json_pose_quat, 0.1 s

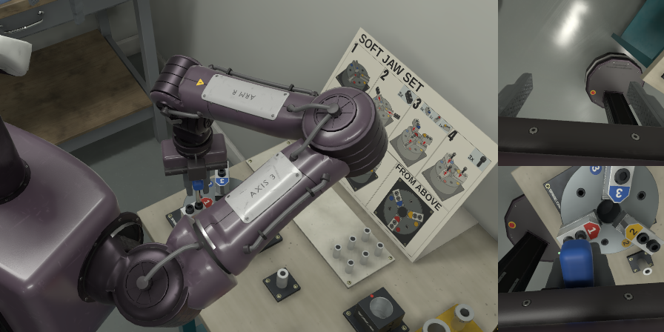R 368 -67 1045, 0 0 -100, 65 -76 0, 19. L 496 347 1213, 0 0 -100, 0 -100 0, 110. Base. Camera -191 -500 1973, 55 31 -78, 51 -86 1
{"right": {"position": [0.368, -0.067, 1.045], "rotation": [0.001, -0.938, -0.346, 0.000], "gripper": 0.019}, "left": {"position": [0.496, 0.347, 1.213], "rotation": [0.001, 1.000, 0.000, -0.001], "gripper": 0.110}, "base": [0.000, 0.000, 0.000]}

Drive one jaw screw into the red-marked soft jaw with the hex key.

{"right": {"position": [0.368, -0.067, 1.050], "rotation": [0.001, -0.897, -0.443, 0.001], "gripper": 0.000}, "left": {"position": [0.495, 0.347, 1.214]}}
